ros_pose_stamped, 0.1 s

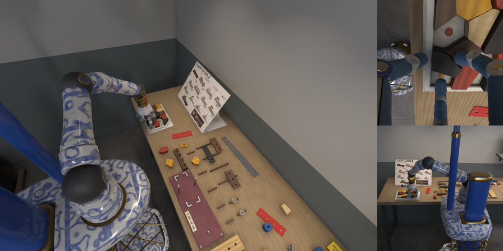R 348 474 44, 9 6 -99, 91 -41 6, 41, tips 0 -27 146, 26 15 146, -24 15 146. Base. Camera 222 -316 842, 32 60 -74, 90 -43 4
pose: {position: {x: 0.3476, y: 0.4738, z: 0.0443}, orientation: {x: 0.838, y: 0.543, z: 0.052, w: 0.001}}
gripper: {position: 0.0408}
thumb: {thumb_x: 0.0000, thumb_y: -0.0272, thumb_z: 0.1460}
index: {index_x: 0.0257, index_y: 0.0146, index_z: 0.1465}
middle: {middle_x: -0.0241, middle_y: 0.0151, middle_z: 0.1460}
base: {forward: 0.0000, left: 0.0000, turn_left: 0.000}

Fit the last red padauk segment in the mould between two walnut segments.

pose: {position: {x: 0.3485, y: 0.4668, z: 0.0530}, orientation: {x: 0.840, y: 0.540, z: 0.046, w: 0.000}}
gripper: {position: 0.0601}
thumb: {thumb_x: 0.0000, thumb_y: -0.0377, thumb_z: 0.1469}
index: {index_x: 0.0327, index_y: 0.0186, index_z: 0.1465}
middle: {middle_x: -0.0333, middle_y: 0.0195, middle_z: 0.1470}
